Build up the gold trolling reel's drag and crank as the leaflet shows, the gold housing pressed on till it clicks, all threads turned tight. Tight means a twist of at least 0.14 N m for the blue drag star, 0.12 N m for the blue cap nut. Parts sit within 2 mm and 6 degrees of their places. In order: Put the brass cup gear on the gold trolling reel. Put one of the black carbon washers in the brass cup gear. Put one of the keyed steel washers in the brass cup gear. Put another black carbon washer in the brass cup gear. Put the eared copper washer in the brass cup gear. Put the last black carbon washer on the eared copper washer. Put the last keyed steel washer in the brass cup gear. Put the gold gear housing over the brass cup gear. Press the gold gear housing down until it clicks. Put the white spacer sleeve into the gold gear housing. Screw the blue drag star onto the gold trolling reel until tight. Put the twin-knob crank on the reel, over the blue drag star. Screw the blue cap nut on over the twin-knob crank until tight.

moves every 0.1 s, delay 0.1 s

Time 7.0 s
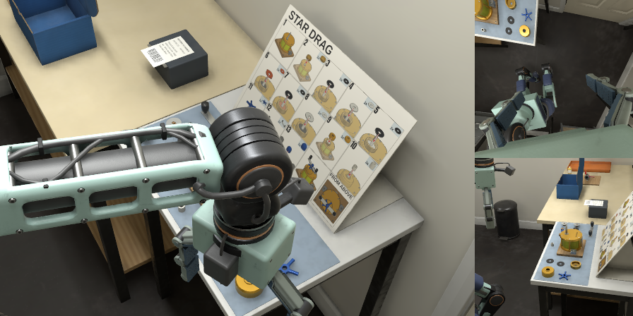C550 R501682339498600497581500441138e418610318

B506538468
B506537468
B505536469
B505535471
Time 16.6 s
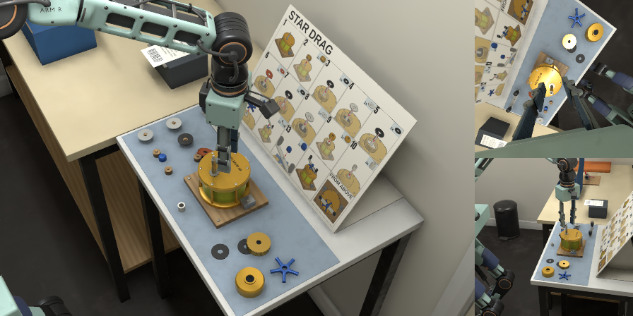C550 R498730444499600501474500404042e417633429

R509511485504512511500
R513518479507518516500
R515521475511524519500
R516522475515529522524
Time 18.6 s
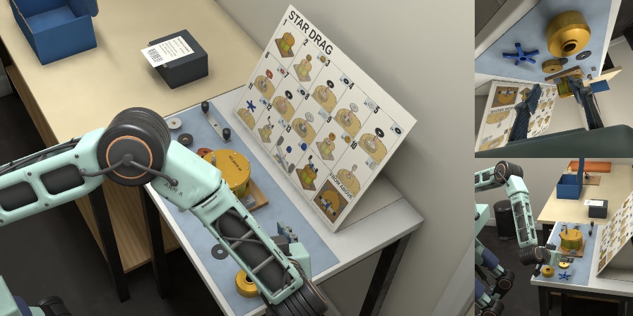C550 R516760417484556582402500481066e466665391

R496517501
R498517500
R500513500
R500508500
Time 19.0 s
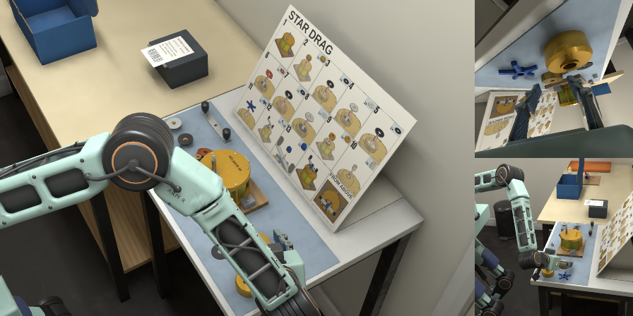C550 R514767417485556582402500482066e468668391

R500504500
hold
hold
R500500500500500500475
hold
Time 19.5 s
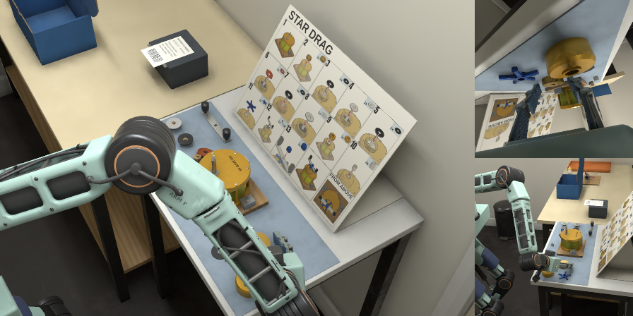C550 R514768417485556582402500482066e468669391

hold
hold
hold
hold
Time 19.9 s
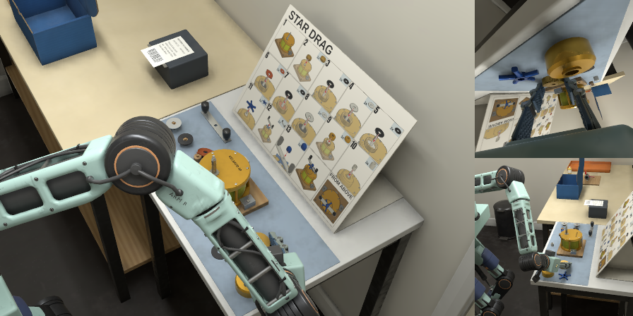C550 R514768417485556582402500482048e468669391

hold
hold
R500496500
R500492500499500500500
R501486501496500499500e493487510
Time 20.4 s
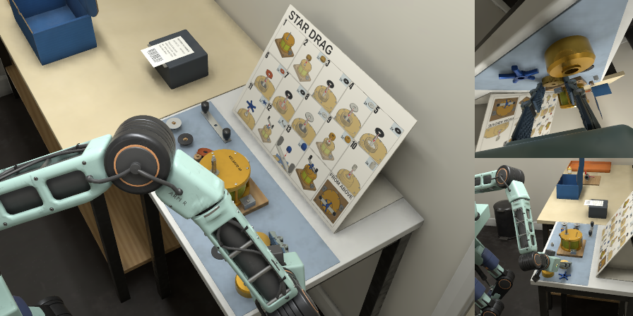C550 R514767417485556582402500482048e468669391

R502482503492500499500
R503483505485499498500
R504488507479499496500
R505493508475500495500
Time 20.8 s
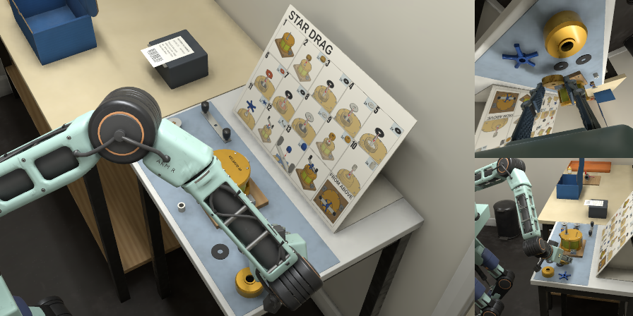C550 R515761418486569571402500482048e463661398

R506496508474500495500
R506498508475500495500e473491542
R507499508475500495500
R506500508475500495500
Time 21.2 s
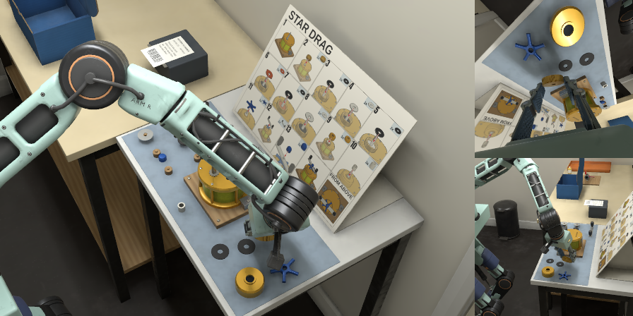C550 R518759421493591540402500482048e451652415

R506501508475500495500
R506501508475500496500
R506501508475500495500
R506503507475500495500
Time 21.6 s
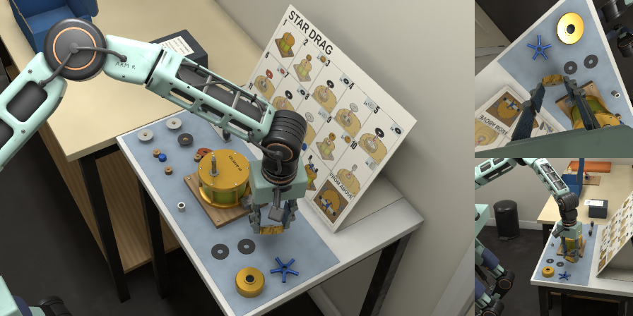C550 R521759425499600504402500482048e441656432

R506503507475500495500e483538535
R506505508474500495500
R506507508475499495500
R505509506478499496500
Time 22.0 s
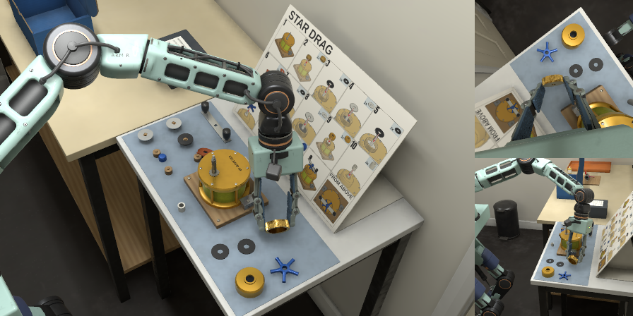C550 R523761428506594466402500482048e434671446

R504511504482500496500
R503510502488500497500
R502508501495500499500
R500505500
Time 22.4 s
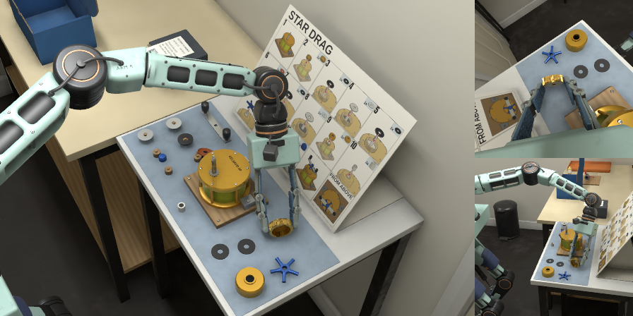C550 R525765430511583445402500481048e433687451

hold
hold
R500500500
R500501500500500500517
hold
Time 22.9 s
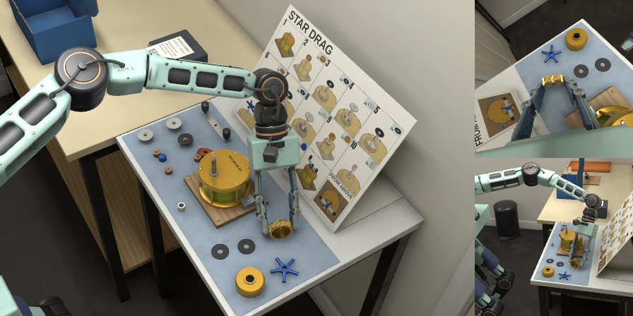C550 R525766430511583445402500481048e433688451

hold
hold
hold
R500499499502500501500
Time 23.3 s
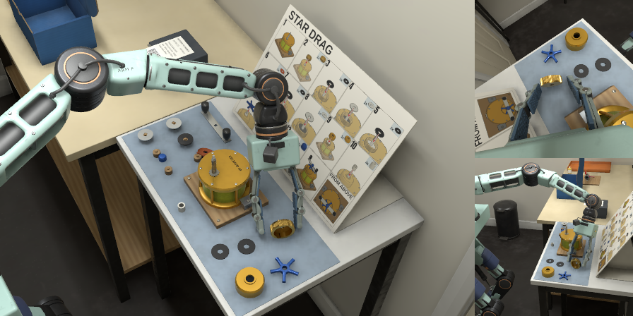C550 R525766430511583445402500481065e433689451

R500498499505500501500
R501497498510500502500
R501497498515500503500
R501496496519500503500
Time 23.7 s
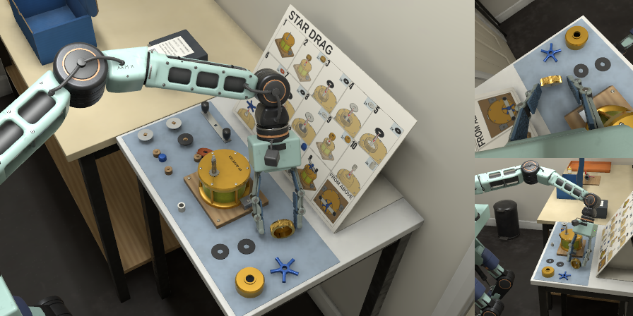C550 R525765429509587452402500481065e434684450

R500496496522500504500
R500496494523500505500
R501497494523500505500e518471472
R501498495523500504500e519475470
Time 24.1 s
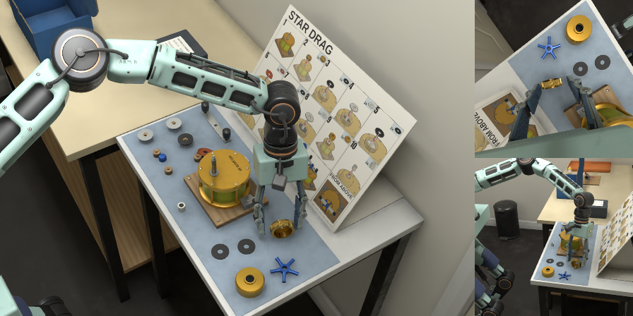C550 R525764427503598481402500481065e438669442

R501499495523500504500e521479466
R502500494524500505500e524484462
R501501494523500505500e525491462
R501501494523501504500e525496462
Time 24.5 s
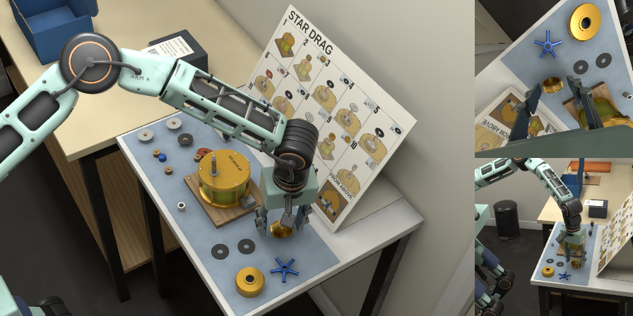C550 R525764425497599515402500481065e447660428

R501502495523501504500
R501503495523500504500
R501504495524500505500
R501504496524500505500
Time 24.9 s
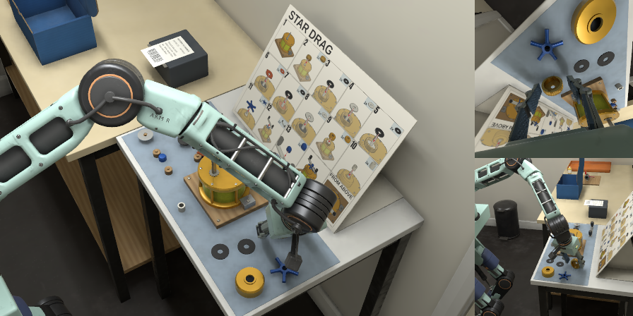C550 R526765423491588548402500482065e458660411

R501504496523500504500
R501504496521500504500
R501504497517500503500
R500503499512500502500
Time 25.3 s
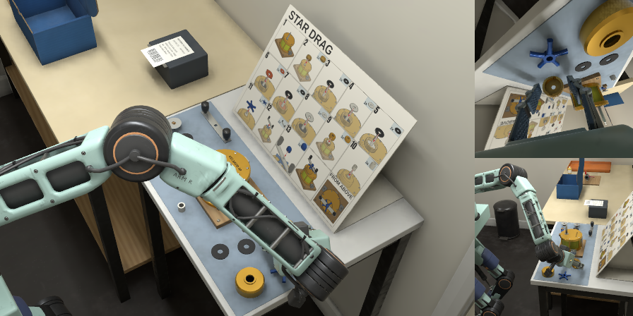C550 R526766421486566574402500482065e468670394

R499502500507500501500
R500501500504500501500
hold
R500500499
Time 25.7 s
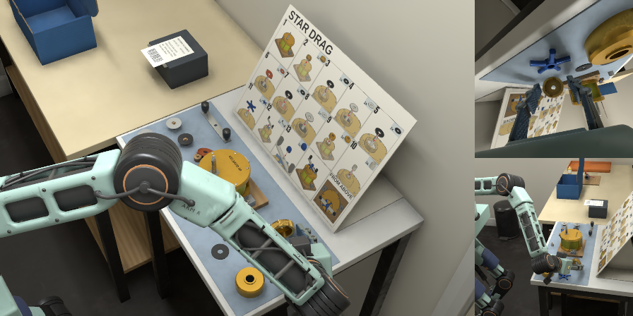C550 R526767421485556582402500482065e471676388

hold
hold
R500500500501501500500
R500500501503501500500
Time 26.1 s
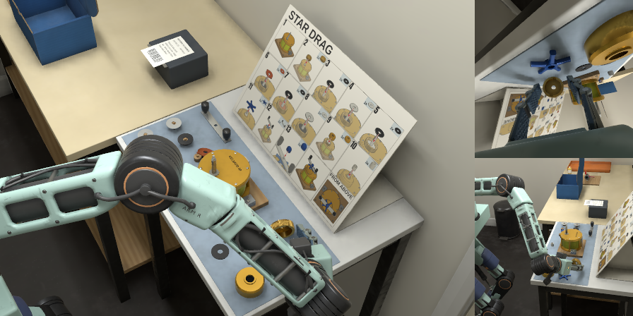C550 R526767421485556582402500482065e471676388

R500501501507501501500
R501501501510502502500
R501501500512503502500
R501499500511502502500
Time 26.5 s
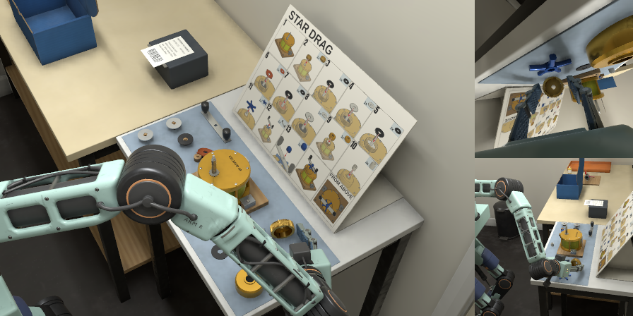C550 R526768421486548587401500484065e472679385

R501500500508502502500
R500500500505501501500e502509496
R500500501503500500500
hold
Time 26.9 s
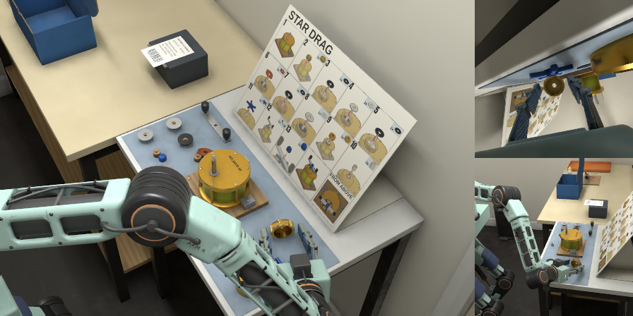C550 R527768421487536592401500486065e473685380

hold
R500500499500500500476
hold
hold
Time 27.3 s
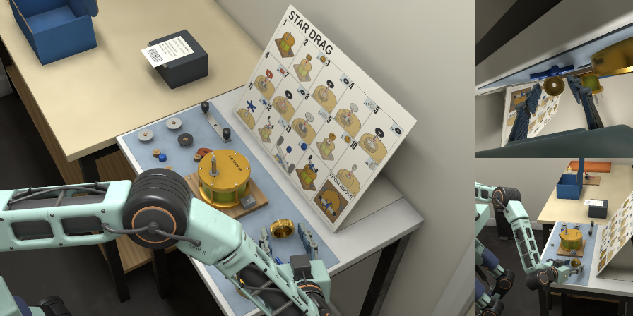C550 R527768421487535593401500486065e473686380

hold
hold
hold
hold
